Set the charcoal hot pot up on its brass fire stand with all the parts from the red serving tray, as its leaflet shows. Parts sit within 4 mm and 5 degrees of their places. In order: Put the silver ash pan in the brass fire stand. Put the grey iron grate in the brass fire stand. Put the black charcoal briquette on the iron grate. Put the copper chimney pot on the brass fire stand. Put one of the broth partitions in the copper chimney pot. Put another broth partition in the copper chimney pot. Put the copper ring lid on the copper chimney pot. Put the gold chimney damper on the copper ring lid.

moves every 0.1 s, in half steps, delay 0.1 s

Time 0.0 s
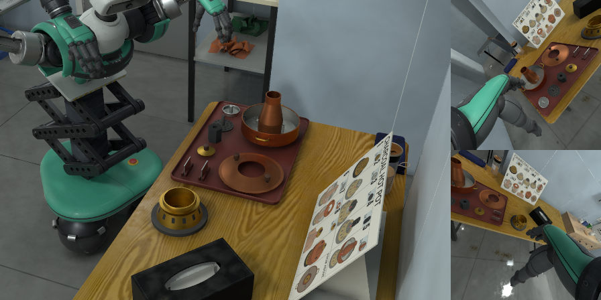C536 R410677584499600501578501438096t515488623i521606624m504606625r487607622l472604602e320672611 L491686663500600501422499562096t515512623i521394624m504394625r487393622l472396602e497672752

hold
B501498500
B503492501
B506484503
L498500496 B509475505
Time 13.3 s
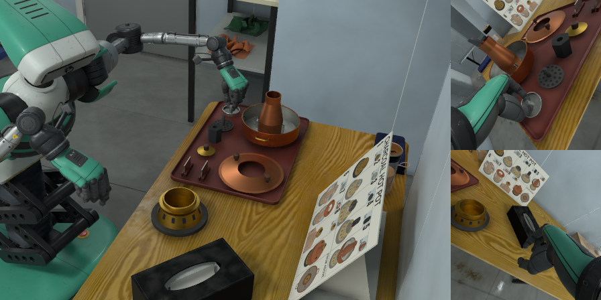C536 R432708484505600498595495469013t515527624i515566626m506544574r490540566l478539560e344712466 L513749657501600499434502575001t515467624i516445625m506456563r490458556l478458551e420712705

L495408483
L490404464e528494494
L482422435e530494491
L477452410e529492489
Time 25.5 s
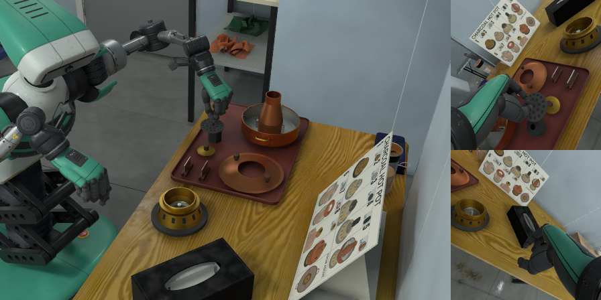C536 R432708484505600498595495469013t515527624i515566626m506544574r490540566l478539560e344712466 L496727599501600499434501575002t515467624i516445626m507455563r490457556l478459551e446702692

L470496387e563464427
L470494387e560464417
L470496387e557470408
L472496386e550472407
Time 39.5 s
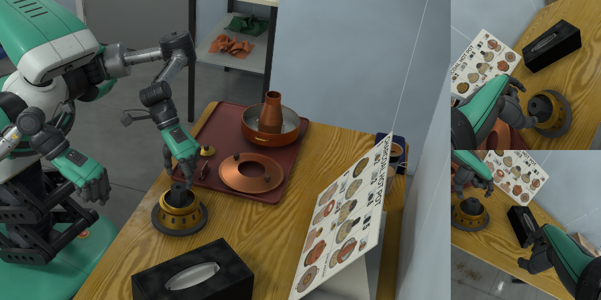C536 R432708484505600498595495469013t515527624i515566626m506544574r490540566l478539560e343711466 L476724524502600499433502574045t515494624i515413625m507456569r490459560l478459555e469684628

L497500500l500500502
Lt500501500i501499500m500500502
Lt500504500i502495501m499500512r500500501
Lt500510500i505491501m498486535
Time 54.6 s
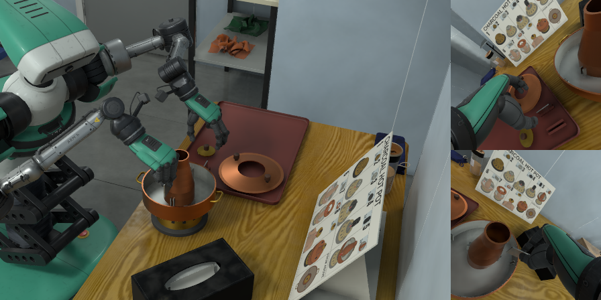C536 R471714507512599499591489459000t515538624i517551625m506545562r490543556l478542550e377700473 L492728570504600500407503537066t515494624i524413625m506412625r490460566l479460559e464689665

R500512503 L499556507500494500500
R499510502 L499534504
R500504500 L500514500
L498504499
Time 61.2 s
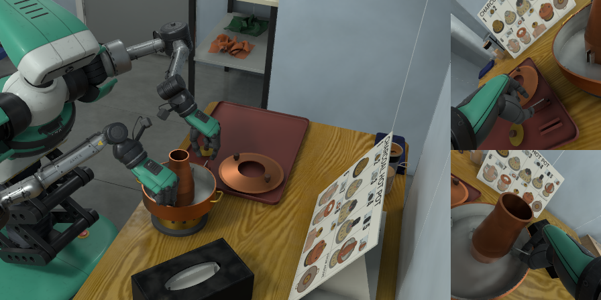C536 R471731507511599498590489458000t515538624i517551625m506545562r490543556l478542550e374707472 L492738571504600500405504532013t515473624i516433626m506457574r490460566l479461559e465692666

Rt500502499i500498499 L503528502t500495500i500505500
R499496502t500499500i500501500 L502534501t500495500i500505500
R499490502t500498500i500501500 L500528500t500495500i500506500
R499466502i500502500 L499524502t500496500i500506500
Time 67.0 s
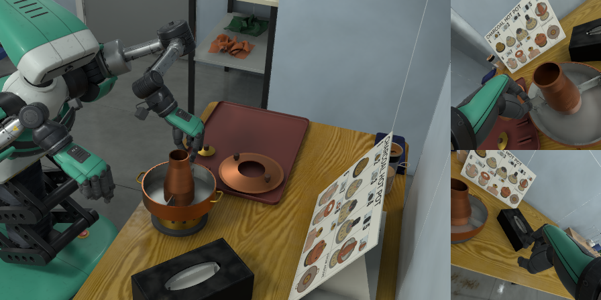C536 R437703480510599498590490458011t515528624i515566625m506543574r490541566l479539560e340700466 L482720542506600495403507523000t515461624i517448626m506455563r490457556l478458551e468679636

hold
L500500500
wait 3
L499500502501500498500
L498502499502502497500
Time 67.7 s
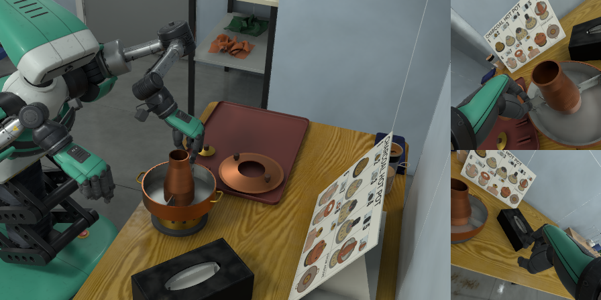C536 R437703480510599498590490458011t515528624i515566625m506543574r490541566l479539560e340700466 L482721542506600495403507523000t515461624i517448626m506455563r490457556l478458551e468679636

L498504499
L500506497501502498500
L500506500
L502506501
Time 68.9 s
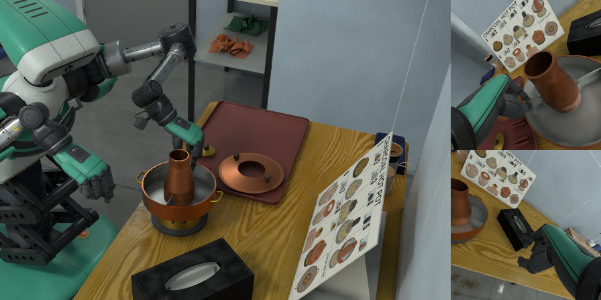C536 R437703480510599498590490458011t515528624i515566625m506543574r490541566l479539560e340700466 L482726542508600496403509525000t515461624i517448626m506455563r490457556l478458551e469681635

L500510500
L497510500
L499510502
L499510502e499500502
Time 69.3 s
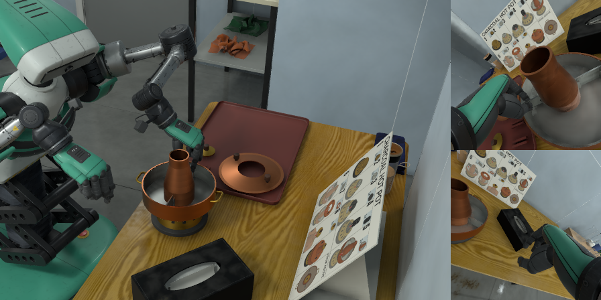C536 R437703480510599498590490458011t515528624i515566625m506543574r490541566l479539560e340700466 L482729542508600496403509525000t515461624i517448626m506455563r490457556l478458551e469682635

L500508500e498496499
hold
hold
hold
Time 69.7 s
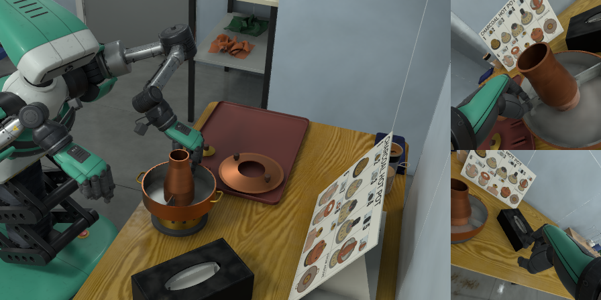C536 R437703480510599498590490458011t515528624i515566625m506543574r490541566l479539560e340700466 L482730542508600496404509525000t515461624i517448626m506455563r490457556l478458551e469682635

Lt501494498i501506498
L499496502t501500500i500501500
Lt500501500i500499500
L500492500t500502500i500499500
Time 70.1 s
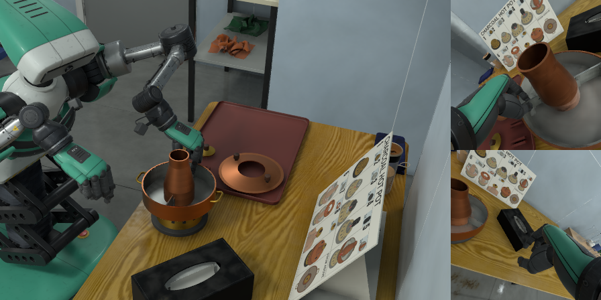C536 R437703480510599498590490458011t515528624i515566625m506543574r490541566l479539560e340700466 L482730542508600496403509525000t515462624i516447626m506455563r490457556l478458551e469682635

L500472500t500502500i500498500
L500448500t500502500i499496500
L497436500t500508499i498485499m500501504r500501504l501502502
L497442500t500510500i497479499m500502507l500501503
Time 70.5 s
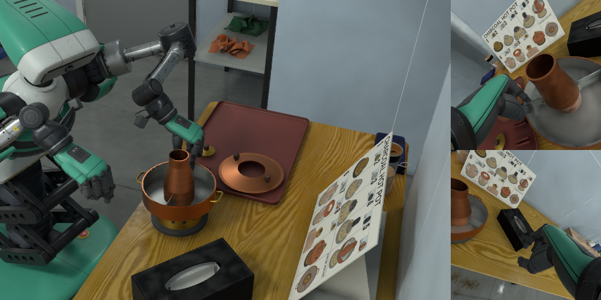C536 R437703480510599498590490458011t515528624i515566625m506543574r490541566l479539560e340700466 L482723542508600496403509525000t515465624i516448626m506455563r490457556l478458551e468680635

L500464500t500507500i498486499m500503505r500502507l501502505
Lt500501501i500497500m500499504l500501503
Lt500498500m500499504r500500504
Li501504500r500500502l500500502
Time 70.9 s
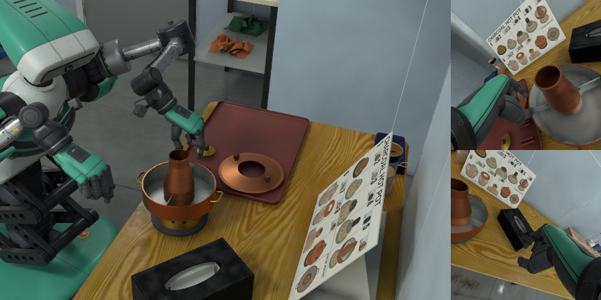C536 R437703480510599498590490458011t515528624i515566625m506543574r490541566l479539560e340700466 L482717542508600497403508525014t515473624i514431625m507457569r490459562l478460556e468678635

Lr500500502
Lt500501500i500499500m500500501
Lt500510502i500489502m499500511
Lt500524502i501475502m498487535
Lt500534500i504467500m498459549r500500501l500500501
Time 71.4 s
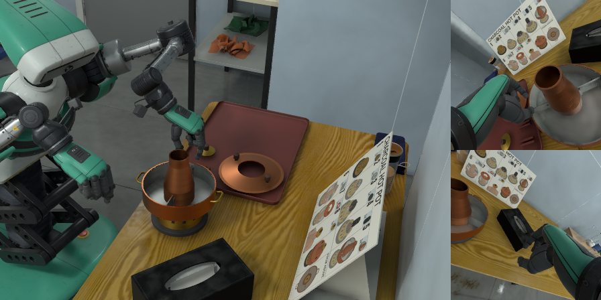C536 R437703480510599498590490458011t515528624i515566625m506543574r490541566l479539560e340700466 L482717542508600496403508525015t515474625i515431626m506456575r490459565l478460557e468678635

Lt500531497i507473497m500446540
Li507484496m502453517
Lm502473502l501500501
Lm501488499
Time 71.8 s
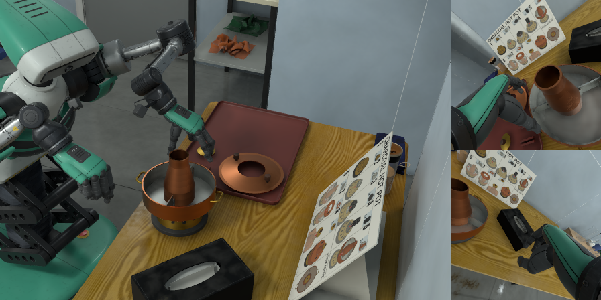C536 R437703480510599498590490458011t515528624i515566625m506543574r490541566l479539560e340700466 L482717542508600496403508525094t515510624i522396625m505405626r490459566l478460558e468678635

Lr500501500
Ll500501501
L502498504500502500500t500493502i501500500m500503500
L514500521500508497500t500487502i500506500m500508500e501504528
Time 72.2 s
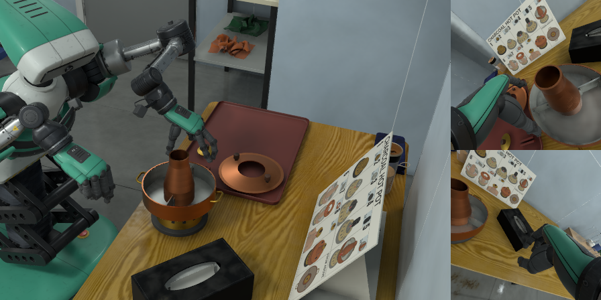C536 R437703480510599498590490458011t515528624i515566625m506543574r490541566l479539560e340700466 L482717542508600496404508525096t515512623i523398626m506394625r490460566l479461560e468678635

L529502541497514495500t500485501i500509500m500512500e499508566
L544506563495522491500t500489500i500508499m500512500
L555508579491526488500t500492499i500508499m500512500
L560510585491530485500t500496500i500509500m500511500
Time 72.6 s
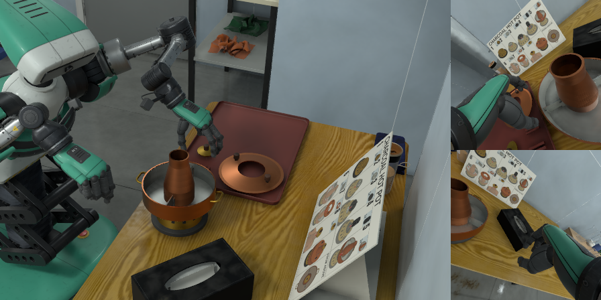C536 R437703480510599498590490458011t515528624i515566625m506543574r490541566l479539560e340700466 L489718551512599493407514535073t515496625i523409626m506407625r490460566l479461560e467680646

L559514587491530485500t500495500i500504500m500505500
L554524586493530487500t500499500i501500500m500500499
L553534585493530487500t500494500i500501500m500501500r500500499l500500499
L548544584491530485500t500499500m500502500r500499500
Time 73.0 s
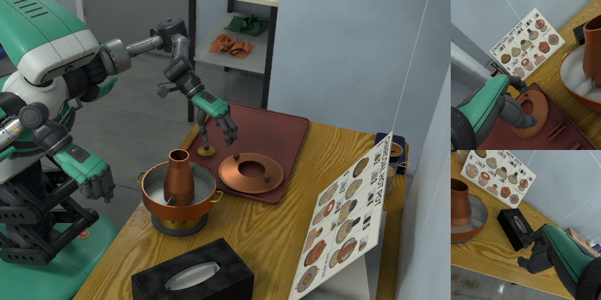C536 R437703480510599498590490458011t515528624i515566625m506543574r490541566l479539560e340700466 L500721565518597485417523550062t515491625i524414626m506414625r490460566l479461560e462691670

L545552582491530485500t500498500i500501500m500502500
L539560577491530485500t500494500i500504500m500504500r500500499l501499499
L537562570491528485500t500499500i500500499m500501500r500501500l501500500
L523560549495518491500t500502500i500501500l500500501
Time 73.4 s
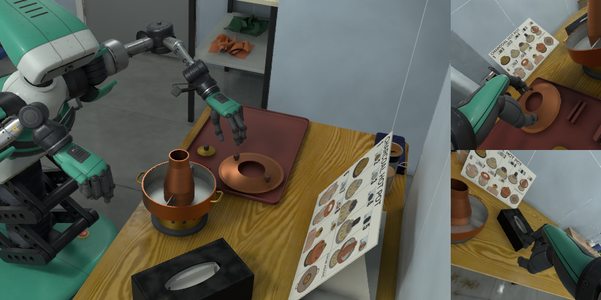C536 R437703480510599498590490458011t515528624i515566625m506543574r490541566l479539560e340700466 L510732582524594474434535567054t515486625i524417626m506417625r490460565l479461559e450702688

L513550526r500500501
L502534507
L502516501
L500504500
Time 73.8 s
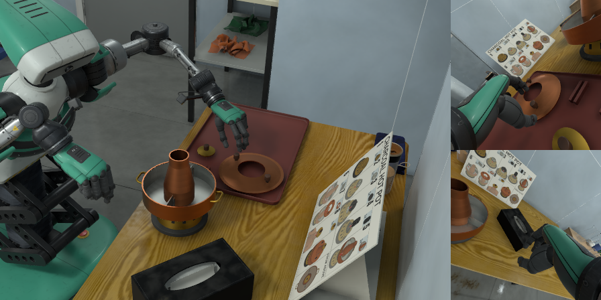C536 R437703480510599498590490458011t515528624i515566625m506543574r490541566l479539560e340700466 L513741587525592471439538570057t515489625i524417626m506417625r490460566l478461560e445705693

L500500500
hold
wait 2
L500512500t500495500i500505500m500505500
L501526498
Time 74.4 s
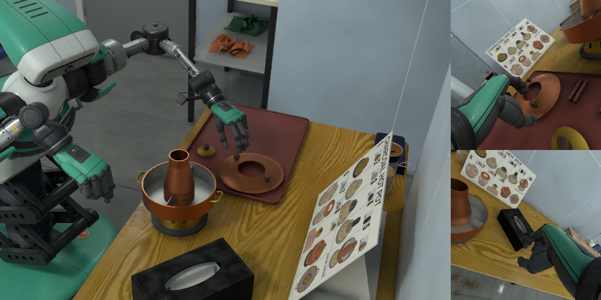C536 R437703480510599498590490458011t515528624i515566625m506543574r490541566l479539560e340700466 L513742587525592471439538569057t515490625i524417626m506417625r490460566l478461560e445705693

L503534500i500505500m500505500
L501530498t500496500i500505500m500505500
L500526500t500496500i500505500m500505500
L499522502t500496500i500506500m500505500
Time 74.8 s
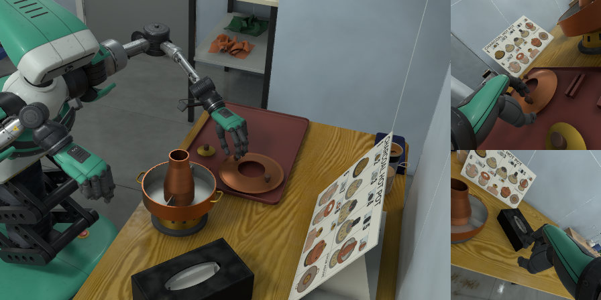C536 R437703480510599498590490458011t515528624i515566625m506543574r490541566l479539560e340700466 L513748587525592471439538569045t515484625i524424626m506424625r490460566l478461560e445706692

L499514502t500496500i500506500m500505500
Lt500495500i500506500m500505500
Lt500497499i500502499m500501499
Lt501492499i499504499m500503499r500500498l501500498
Lt501487497i499506498m500506498r500500497
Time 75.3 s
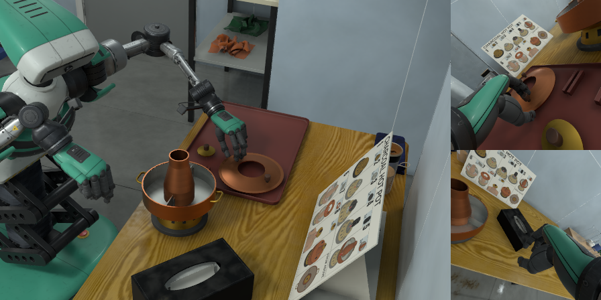C536 R437703480510599498590490458011t515528624i515566625m506543574r490541566l479539560e340700466 L513750587525592471439538569037t515480624i524428626m506428625r490460566l478461560e445706692

Lt501487497i499507498m500507498r500500497l501500497
Lt501486497i499509498m500508498r500500497l501500497
Lr500500497
Lr500500497l500500498
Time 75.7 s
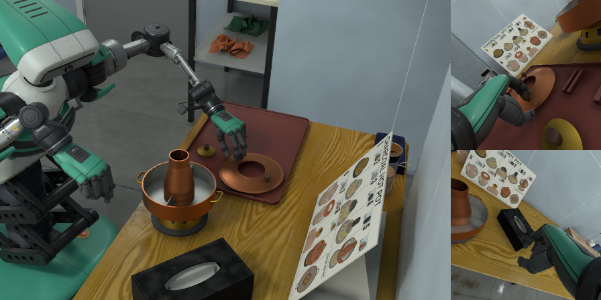C536 R437703480510599498590490458011t515528624i515566625m506543574r490541566l479539560e340700466 L513750587525593472439538569034t515478624i524429625m506428625r490460562l479461556e445706692

Lr500500497l500500498
hold
Lr500499497l500499498
hold
L500496500
L500488500r499499499l500499499
L501470498
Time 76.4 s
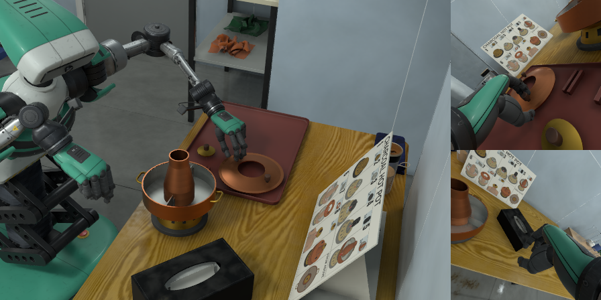C536 R437703480510599498590490458011t515528624i515566625m506543574r490541566l479539560e340700466 L513750587525593472439538569034t515478624i524429625m506428625r491459558l479460553e445706692

L500444500498502499500
L502416501498510499500t501489498i499506499r500499499l500499499
L503394502498520499500
L504384501501528498500
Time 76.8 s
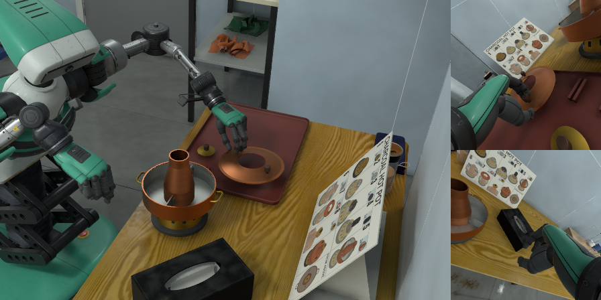C536 R437703480510599498590490458011t515528624i515566625m506543574r490541566l479539560e340700466 L513741587524593471440537571029t515476624i524432625m506431625r490459557l478459552e445705693

L503380500501532498500
L501384498500534500500e522474482
L498384496500536500500e528468474
Re498496499 L490390484500538500500e532462466
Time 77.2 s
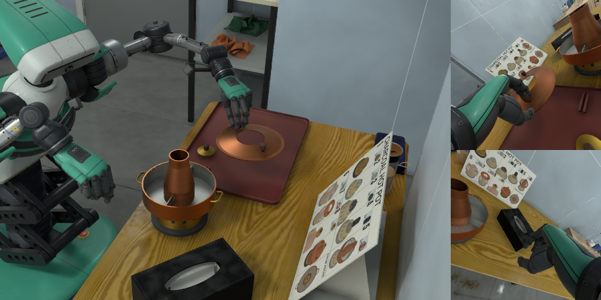C536 R437703480510599498590490458011t515528624i515566625m506543574r490541566l479539560e340700466 L513718587517593468457536582029t515475624i524432625m506431625r490458556l478458551e448702690

L481402470500538500500
L473418453500538500500
L463434440500538500500
L450454428500538500500
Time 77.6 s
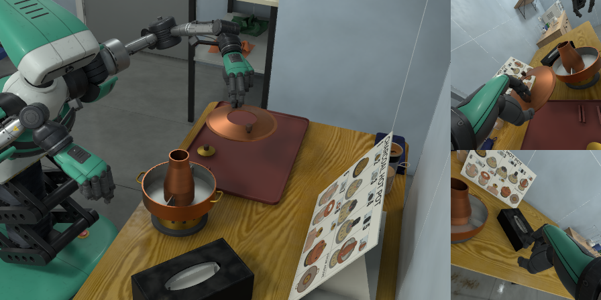C536 R437703480510599498590490458011t515528624i515566625m506543574r490541566l479539560e339699466 L510701583509593466477536591029t515475624i524432625m506431625r490458556l478458551e455694682

L442472416500538500500e533474442
Re503506500 L439486409500536500500e531476438
L439494406500534500500e531482435
L437500405500534500500e529486431
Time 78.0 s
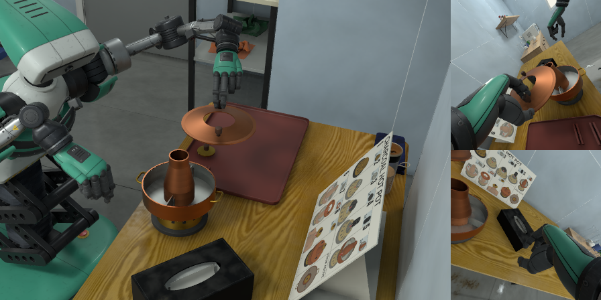C536 R437703480511599498590490458011t515528624i515566625m506543574r490541566l479539560e339699466 L498692566498594466505535594029t515475624i524432625m506431625r490458556l478458551e462689670

L437504405500534500500e525484426
L445516421499528502500
L461540443499518502500
L479560468497510500500
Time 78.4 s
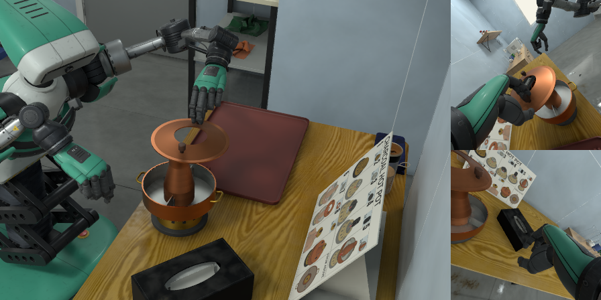C536 R437703480510599498590490458011t515528624i515566625m506543574r490541566l479539560e340700466 L486694548490594468526533591029t515475624i524432625m506431625r490458556l478458551e467686656

L491570488
L498566499
L499558502e501520511
L499542502500500500500t502488498r500499499
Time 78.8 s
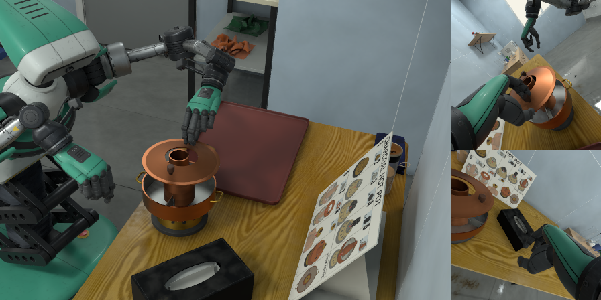C536 R437703480510599498590490458011t515528624i515566625m506543574r490541566l479539560e340700466 L483707543489594468530534589029t515475624i524432625m506431625r490458556l478458551e469692655

L499524502
L499510502
hold
hold
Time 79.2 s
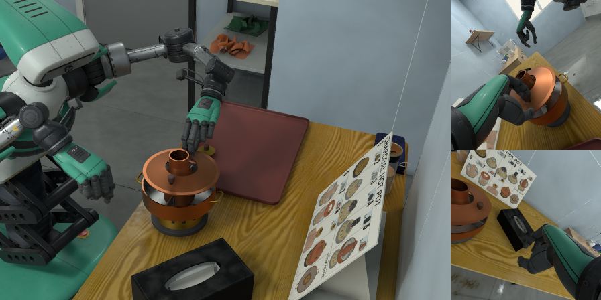C536 R437703480510599498590490458011t515528624i515566625m506543574r490541566l479539560e340700466 L483713543489594468530534589028t515475624i524432625m506431625r490457556l478458551e469693656

hold
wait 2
L497506500
L496514499500500500500
L494520498501502498500
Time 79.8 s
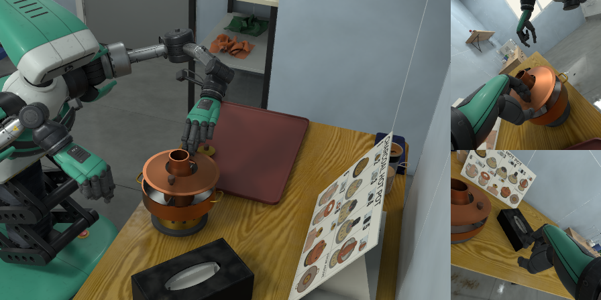C536 R437703480510599498590490458011t515528624i515566625m506543574r490541566l479539560e340700466 L483714543489594468530534589028t515475624i524432625m506431625r490457556l478458551e469694656

L492520497
L494518498501502498500
L496514499
L497512500
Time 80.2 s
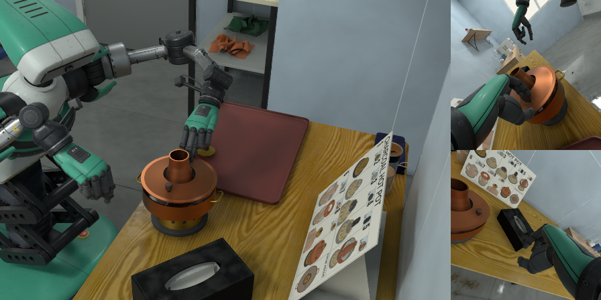C536 R437703480510599498590490458011t515528624i515566625m506543574r490541566l479539560e340700466 L482718543490595470531532589028t515475624i524432625m506431625r490457556l478458551e469695656

L497512500
L500510500
L500508500
hold
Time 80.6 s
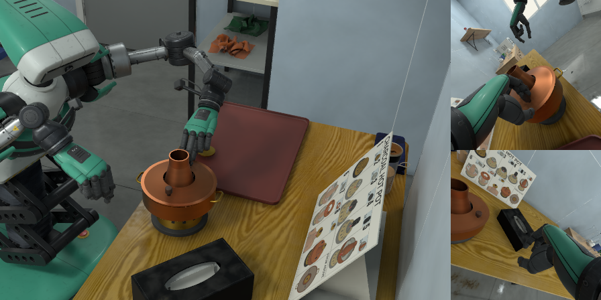C536 R437703480510599498590490458011t515528624i515566625m506543574r490541566l479539560e340700466 L482721543489595470531532589028t515475624i524432625m506431625r490457556l478458551e469696656

L499502502
hold
hold
L500500500500500500500t501494498i499503499m500502499
L500498500t500501500i500501500m500501500
